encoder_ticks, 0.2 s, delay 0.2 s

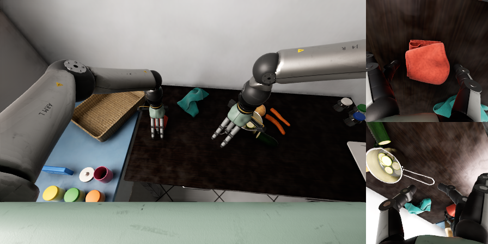R joints 106 42 -123 119 -63 -6 29, 471 -211 953, 10 0 -99, -69 72 -7, 45, tips 0 -32 145, 23 101 131, 0 31 146, -23 101 131. L joints 81 10 -125 58 -53 10 -37, 604 127 782, 0 1 -100, 100 -3 0, 114, tips 0 67 145, 23 -103 129, 0 -65 146, -23 -102 129. Torso joints 813. Base. Head 0 57. Camera 127 -1 1525, 54 0 -84, 0 -100 0
3248,2521,647,3400,1330,1975,2383,45,0,-32,145,23,101,131,0,31,146,-23,101,131,2967,2157,621,2713,1442,2158,1632,114,0,67,145,23,-103,129,0,-65,146,-23,-102,129,813,0,0,2048,2048,2699

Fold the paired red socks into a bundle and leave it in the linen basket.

3248,2521,647,3400,1330,1975,2383,46,0,-32,145,23,104,128,0,31,146,-23,104,128,2958,2153,618,2701,1449,2156,1629,106,0,62,145,23,-102,129,0,-60,147,-23,-103,129,813,0,0,2048,2048,2699
